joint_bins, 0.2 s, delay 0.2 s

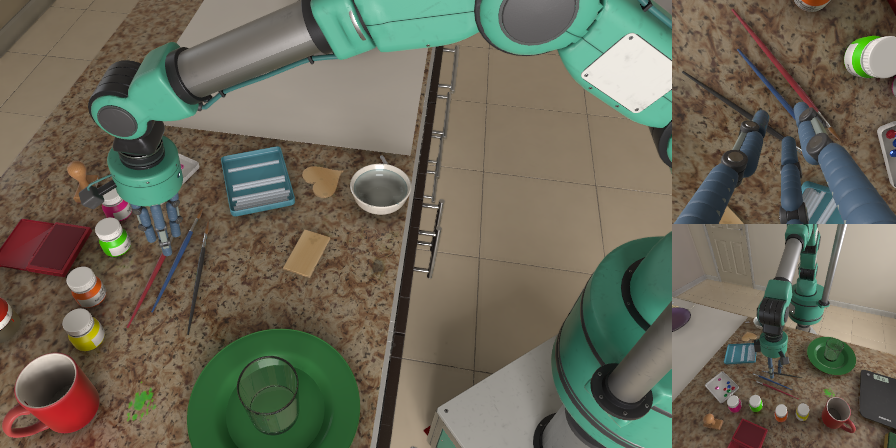R joints -54 33 16 67 0 59 94, 553 724 94, 5 8 -100, 65 76 9, 33. Torso joints 147. Camera -124 759 864, 55 -31 -77, -50 -86 -2

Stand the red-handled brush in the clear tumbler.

129 136 128 122 128 130 129 65 128
